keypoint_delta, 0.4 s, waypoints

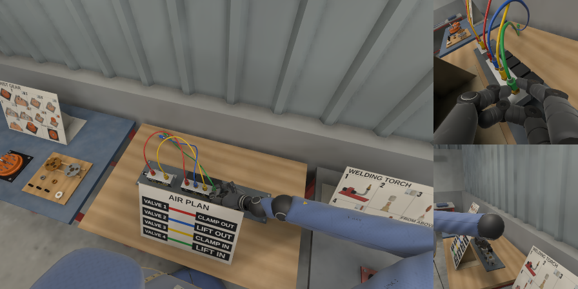R -23 969 369, -65 62 44, 72 31 62, 0, tips 0 0 169, 15 28 178, -15 -24 120. Base. Camera 1063, -1 84 55, 100 1 0

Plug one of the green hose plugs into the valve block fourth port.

R500512501498500498504503503t500518487i500475492m500499499 B500500500
